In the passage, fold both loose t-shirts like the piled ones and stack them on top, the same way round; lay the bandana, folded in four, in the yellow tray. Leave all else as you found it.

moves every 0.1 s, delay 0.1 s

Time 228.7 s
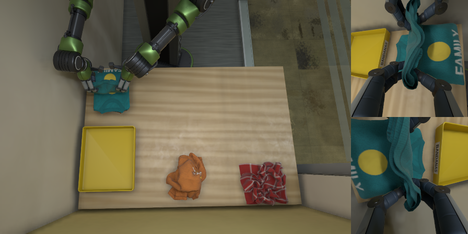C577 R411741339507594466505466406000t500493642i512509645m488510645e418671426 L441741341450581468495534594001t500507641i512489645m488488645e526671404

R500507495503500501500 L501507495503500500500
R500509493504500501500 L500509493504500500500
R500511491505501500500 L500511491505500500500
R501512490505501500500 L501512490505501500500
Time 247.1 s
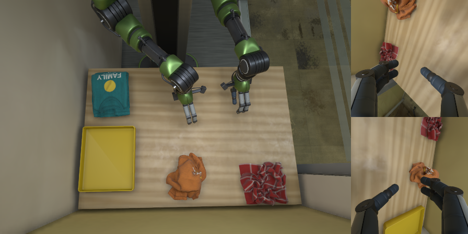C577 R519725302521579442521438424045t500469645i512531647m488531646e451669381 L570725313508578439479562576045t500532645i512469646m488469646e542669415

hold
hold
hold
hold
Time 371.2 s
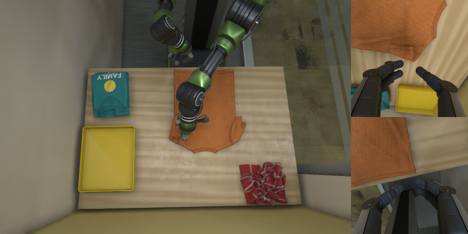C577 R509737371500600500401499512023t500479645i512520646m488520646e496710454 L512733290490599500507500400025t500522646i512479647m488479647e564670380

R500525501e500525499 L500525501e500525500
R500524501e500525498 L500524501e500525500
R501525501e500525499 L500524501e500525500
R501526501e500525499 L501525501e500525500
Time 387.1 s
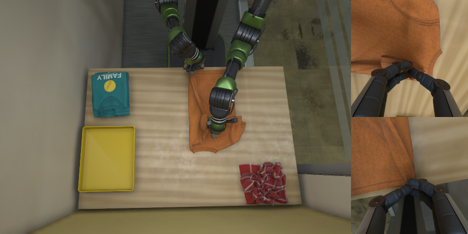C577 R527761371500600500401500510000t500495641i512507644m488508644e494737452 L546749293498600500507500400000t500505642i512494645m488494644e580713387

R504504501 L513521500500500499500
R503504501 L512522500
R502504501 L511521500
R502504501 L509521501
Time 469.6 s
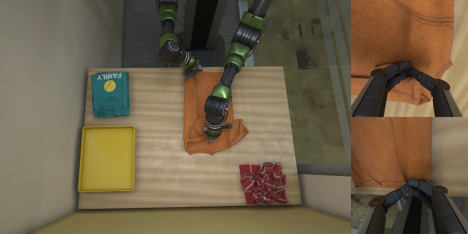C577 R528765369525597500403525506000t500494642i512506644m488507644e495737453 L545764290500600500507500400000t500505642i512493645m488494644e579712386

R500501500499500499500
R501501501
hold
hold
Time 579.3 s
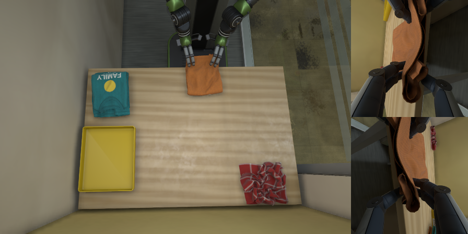C577 R525766382525545414500411454003t500490642i512510645m488511645e471676479 L554766382471545416499588547002t500509642i512490645m488489646e631682463

R500494500502500500500 L500494500502500501500
R500489499504500500500 L500489500503501501500
R500485499505500500500 L500485499504501500500
R501480498506500500500 L500480499505501500500
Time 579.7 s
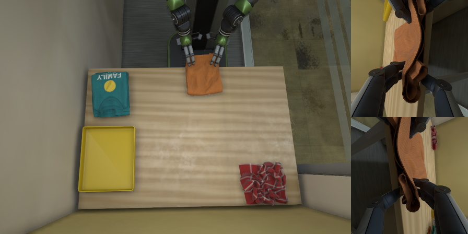C577 R525763381525548416500413450003t500490642i512510645m488511645e472676481 L554763382470547417499587550002t500509642i512490645m488489646e632681465

R500477497507500501500 L500477497506500500500
R500476496507500500500 L500476496506500501500
R500476494506499500500 L500477495506500500500
R500479494506500500500 L500479494506500500500
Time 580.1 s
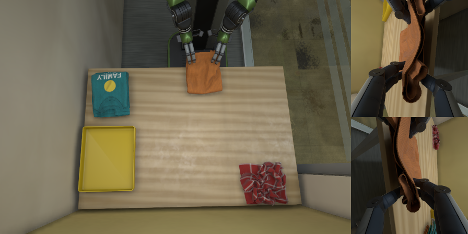C577 R525755381525555420501417444003t500490642i512510645m488511645e473675484 L554755381470553421499583556002t500509643i512490645m488489646e632680467

R500481493505500500500 L500481494505500500500
R500486494504500500500 L500485494504500500500
R500490496 L500490496503500500500
R500495498 L500495497
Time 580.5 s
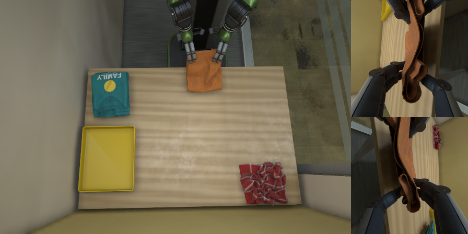C577 R525748378525559424501421439003t500490642i512510645m488511645e477676485 L554748379469558424499579561002t500509643i512490645m488489646e630680469

hold
hold
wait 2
R500501500501500500500
hold
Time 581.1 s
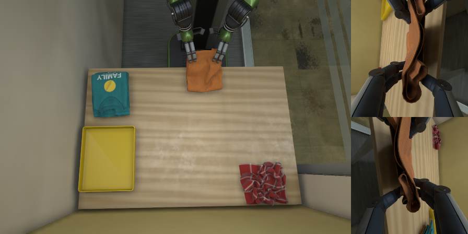C577 R525748378525560424501421438003t500490642i512510645m488511645e477676485 L554748378469558425499579561002t500509643i512490645m488489646e630681470

hold
hold
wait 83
R500497499501500500500 L500497499501500500500
R500493497502501500500 L500493497502500500500
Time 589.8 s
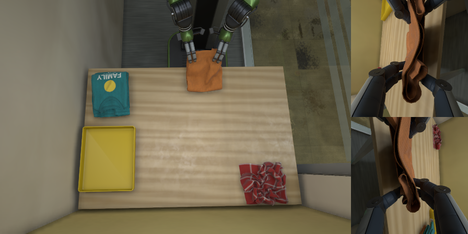C577 R525748378525560424501422438003t500490642i512510645m488511645e477676485 L554748379469558425499579561002t500509643i512490645m488489646e630681470

R500488494504501500500 L500488494504500500500
R500483492505501500500 L500483492506501501500
R500478491507501501500 L499478491507501501500
R499475492508501501500 L499475492508501502500
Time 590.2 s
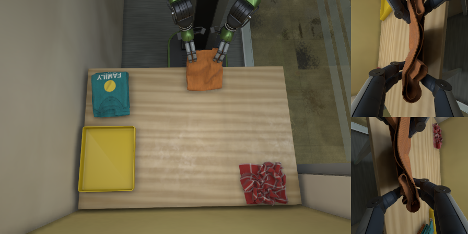C577 R525743376525564427500425434003t500490642i512510645m488511645e479677484 L554743377469562428499575566002t500509643i512491645m488489646e628681470

R498472493509500502500 L498472494509501502500
R496470494510500503500 L496471497510501503500
R494471495509500504500 L493472498509501503500
R491475496508500504500 L491476500508500503500
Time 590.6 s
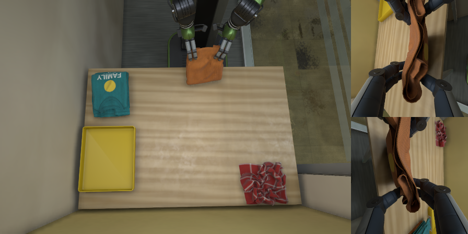C577 R524732374522572435502433426003t500490642i512510644m488511645e483679479 L553732375466569436498568574002t500509643i512491645m488489646e623682469

R487483500506499503500 L487483503506498503500
R484490503505498503500 L483490507504497503500
R479496507503497503500 L479495513502496503500
R477498510502496504500 L476497518502496504500
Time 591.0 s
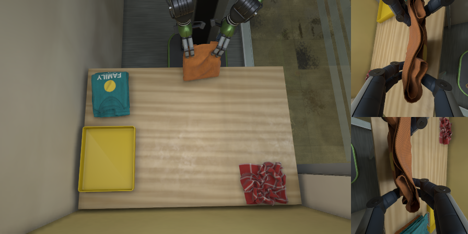C577 R519726374520578441506439421003t500490643i512510644m488511645e487681476 L548726376465572440494562578002t500509643i512491645m488489645e620684465

R476499512501495504500 L474499520502495504500
R476500513501495504500 L475500521502495504500
R478500512501495503500 L476500521501496504500
R479501513501495503500 L478501520501496504500
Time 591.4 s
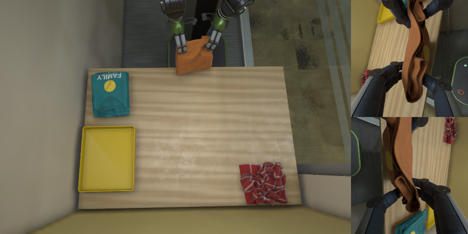C577 R510726378521580443514440421003t500490643i512510644m488511645e491679480 L539726383465571439486560579002t500509643i512491645m488489646e623684462

R481501514501495503500 L480501521501496503500
R482501515501496503500 L481501521501496503500
R484501514501496503500 L482501520501496503500
R486501513501496502500 L485501518501497503500
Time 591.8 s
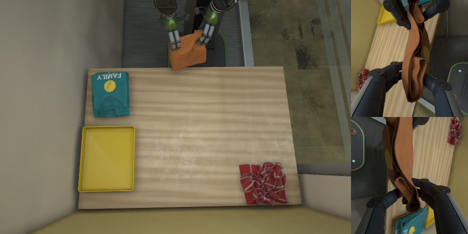C577 R503726384521581446521442421003t500490643i512510644m488511645e497677486 L531726391466571438479559578002t500509643i512491645m488489646e626684458

R489501510501497502500 L489501515501498502500
R492501508501498501500 L492501511501498502500
L495501507
R498501502
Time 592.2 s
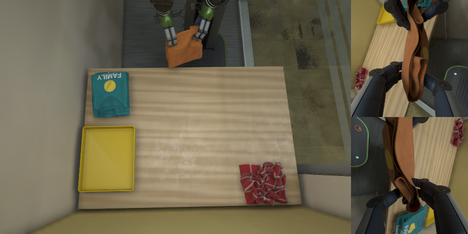C577 R500726387522582447524443422003t500490643i512510644m488511645e499676488 L528726395466570437475558578002t500509643i512491645m488489646e627684456

hold
hold
hold
hold
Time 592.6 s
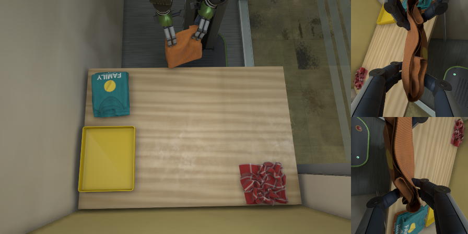C577 R499726387522582447524443422003t500490643i512510644m488511645e500676488 L527726396466570438475557578002t500509643i512491645m488489646e627684456

hold
hold
R500498500e499497500 L500497500e500497500
R500490500e499490500 L500490500e500490500
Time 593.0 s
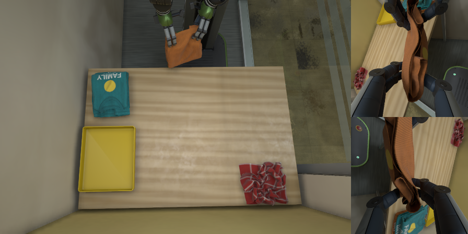C577 R499726387522582447524443422003t500490643i512510644m488511645e500676488 L527726396466570438475557578002t500509643i512491645m488489646e627684456

R500481500e499482500 L500481500e500482500
R500474500e499477500 L501474500e500477500
R500472500e499475500 L501472500e500475500
R500473500e499475500 L500473500e500475500
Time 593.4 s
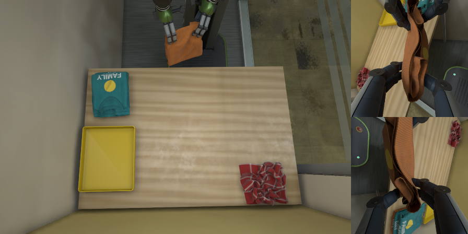C577 R499717387522582447524443422003t500490643i512510644m488511645e500668488 L527717396466570438475557578002t500509643i512491645m488489646e627676456

R500476500e499475500 L500476500e500475500
R500482500e499475501 L500482500e501475500
Re499483501 Le501483500
hold
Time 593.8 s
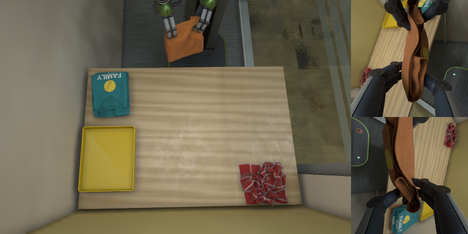C577 R499710387522582447524443422003t500490643i512510644m488511645e500662488 L527710396466570438475557578002t500509643i512491645m488489646e627670456

hold
hold
hold
hold
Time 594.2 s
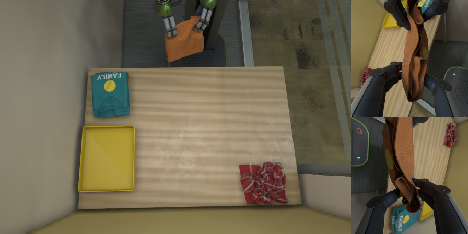C577 R499709387522582447524443422003t500490643i512510644m488511645e500660488 L527710396466570438475557578002t500509643i512491645m488489646e627668456

L500500501
hold
R500500500
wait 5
R500499500 L500499500
R500494500e499493500 L500494500e500493500
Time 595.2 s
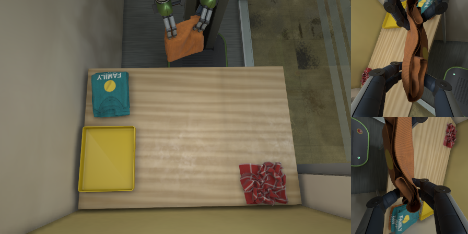C577 R499709387522582447524443422003t500490643i512510644m488511645e500660488 L527709396466570438475557578002t500509643i512491645m488489646e627668456

R500488500e499486500 L500487500e500486500
R500486500e499483500 L500485500e500483500
R500491501e499488500 L500490500e500488500
hold
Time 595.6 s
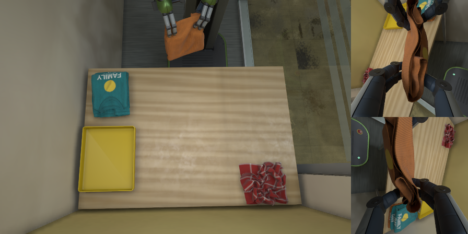C577 R499705387522582447524443422003t500490643i512510644m488511645e500656488 L527705396466570438475557578002t500509643i512491645m488489646e627664456

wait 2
R500500500
B500499500
B502491500
R500501500 B504479500
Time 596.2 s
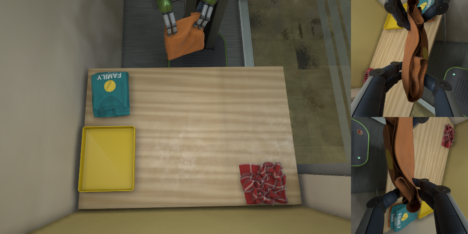C577 R499704387522582447524443422003t500490643i512510644m488511645e500655488 L527704396466570438475557578002t500509643i512491645m488489646e627663456

B506466501
B508456501
B510448501
B511444501
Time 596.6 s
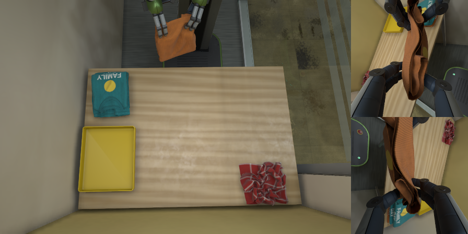C577 R484704384522582447524443422003t500490643i512510644m488511645e481655484 L512704393466570437475557578002t500509643i512491645m488489646e608663452

B512443502
B511446501
B510451501
B508458501
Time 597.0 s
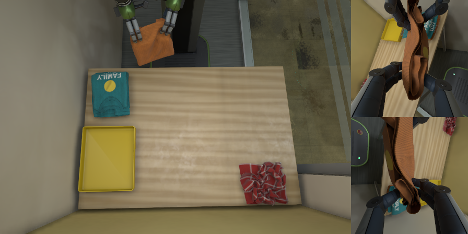C577 R462704379522582447525443422003t500490643i512510644m488511645e462655480 L490704387467570437475557578002t500509643i512491645m488489646e589663448

B506468501
B503480500
R504500501500500501500 B502492498
B507493488
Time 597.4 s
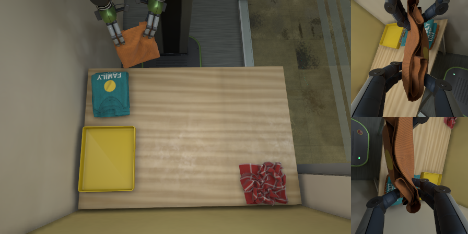C577 R446705375523582447524443422003t500490643i512510644m488511645e447655477 L474705384467571437475557578002t500509643i512491645m488489646e574663445

B517485471
B527473454
L493503495 B532466444
B533464442
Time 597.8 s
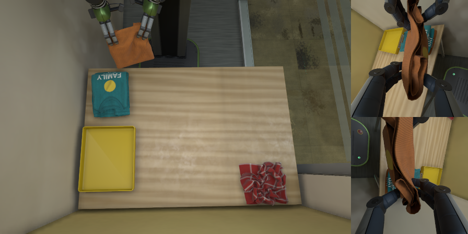C577 R438703375517582445519443420003t500490643i512510644m488511645e443655474 L466704381461570440480558579002t500509643i512491645m488489646e568663433

B530467447
B522476460
R506498505 B511488478
hold
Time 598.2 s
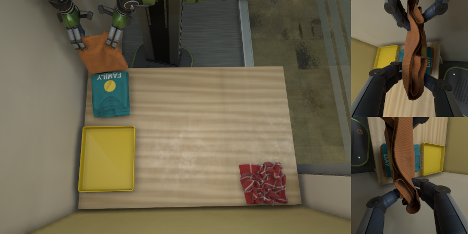C577 R408705370510582444506443418003t500490643i512510644m488511645e433655470 L437705373453571447494557582002t500509643i512491645m488489645e549663410

hold
hold
hold
hold
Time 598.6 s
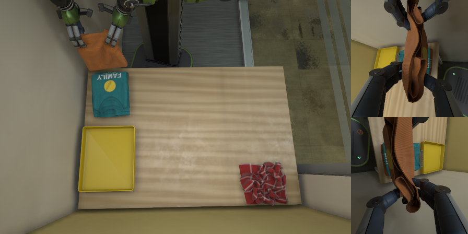C577 R409704372508582443505443418003t500490643i512510644m488511645e433655470 L438704374452570447494557582002t500509643i512491645m488489645e549663409

hold
hold
hold
hold
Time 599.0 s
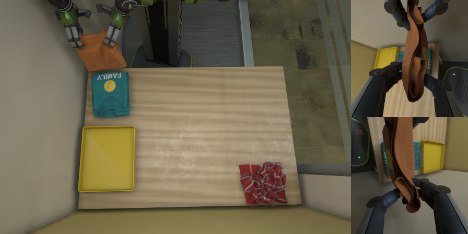C577 R408704372509582444505443418003t500490643i512510644m488511645e432655470 L437704374452570447494557582002t500509643i512491645m488489645e548663409

hold
hold
hold
hold
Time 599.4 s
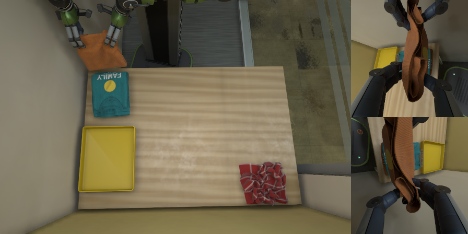C577 R408704372509582444505443418003t500490643i512510644m488511645e432655470 L437704374452570447494557582002t500509643i512491645m488489645e548663409

hold
hold
hold
hold
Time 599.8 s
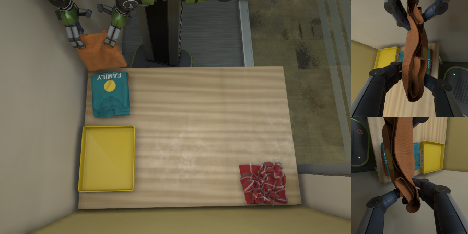C577 R408704372509582444505443418003t500490643i512510644m488511645e432655470 L437704374452570447494557582002t500509643i512491645m488489645e548663409

hold
hold
R500503500 L501504500
R501506500 L501507500
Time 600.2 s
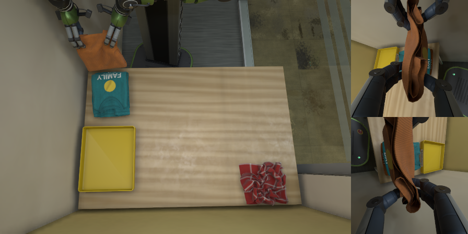C577 R408704372509582444505443418003t500490643i512510644m488511645e432655470 L437704374452570447494557582002t500509643i512491645m488489645e548663409

R501510499 L501511499
R501512499 L501515498
R501516498 L501520498
R501518498 L501522498
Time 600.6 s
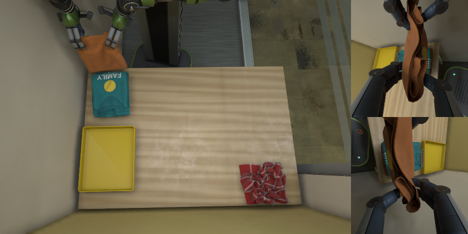C577 R408708371509582444505443418003t500490643i512510644m488511645e432655470 L438709373452570447494557582002t500509643i512491645m488489645e549663409

R500518496 L501522497
R500515494 L501518494
R500510488501499500500 L500512488502500500500
R500506481503499500500 L500507481503500500500
